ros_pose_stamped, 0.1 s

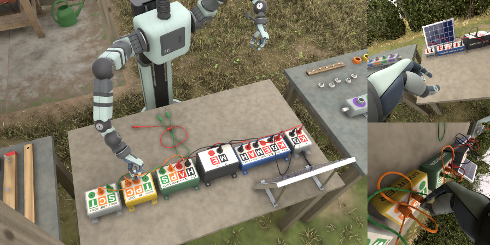R 583 -487 96, 59 -44 -68, 41 89 -22, 0, tips 15 34 104, 15 45 105, 6 38 53, -9 36 47. L 347 373 255, 6 -54 -84, -99 -12 0, 14, tips 13 -21 104, 13 -58 105, 5 -37 62, -8 -34 56. Base. Camera 1137 -600 1238, -49 32 -81, 55 83 0
right_pose: {position: {x: 0.5833, y: -0.4870, z: 0.0964}, orientation: {x: 0.156, y: 0.903, z: -0.181, w: 0.357}}
right_gripper: {position: 0.0000}
right_thumb: {thumb_x: 0.0147, thumb_y: 0.0340, thumb_z: 0.1038}
right_index: {index_x: 0.0148, index_y: 0.0453, index_z: 0.1052}
right_middle: {middle_x: 0.0057, middle_y: 0.0380, middle_z: 0.0527}
right_ring: {ring_x: -0.0088, ring_y: 0.0360, ring_z: 0.0470}
left_pose: {position: {x: 0.3469, y: 0.3727, z: 0.2545}, orientation: {x: 0.717, y: -0.637, z: 0.213, w: 0.189}}
left_gripper: {position: 0.0142}
left_thumb: {thumb_x: 0.0126, thumb_y: -0.0207, thumb_z: 0.1044}
left_index: {index_x: 0.0127, index_y: -0.0582, index_z: 0.1051}
left_middle: {middle_x: 0.0053, middle_y: -0.0368, middle_z: 0.0624}
left_ring: {ring_x: -0.0084, ring_y: -0.0336, ring_z: 0.0556}
base: {forward: 0.0000, left: 0.0000, turn_left: 0.000}

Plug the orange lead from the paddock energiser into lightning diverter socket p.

right_pose: {position: {x: 0.5826, y: -0.4864, z: 0.0965}, orientation: {x: 0.155, y: 0.903, z: -0.182, w: 0.356}}
right_thumb: {thumb_x: 0.0131, thumb_y: 0.0295, thumb_z: 0.1033}
right_index: {index_x: 0.0137, index_y: 0.0487, index_z: 0.1041}
right_middle: {middle_x: 0.0057, middle_y: 0.0370, middle_z: 0.0582}
right_ring: {ring_x: -0.0088, ring_y: 0.0344, ring_z: 0.0520}
left_pose: {position: {x: 0.3468, y: 0.3729, z: 0.2543}, orientation: {x: 0.717, y: -0.636, z: 0.213, w: 0.190}}
left_gripper: {position: 0.0143}
left_thumb: {thumb_x: 0.0130, thumb_y: -0.0204, thumb_z: 0.1044}
left_index: {index_x: 0.0126, index_y: -0.0579, index_z: 0.1050}
left_middle: {middle_x: 0.0053, middle_y: -0.0368, middle_z: 0.0622}
left_ring: {ring_x: -0.0084, ring_y: -0.0336, ring_z: 0.0554}
base: {forward: 0.0001, left: 0.0002, turn_left: 0.000}
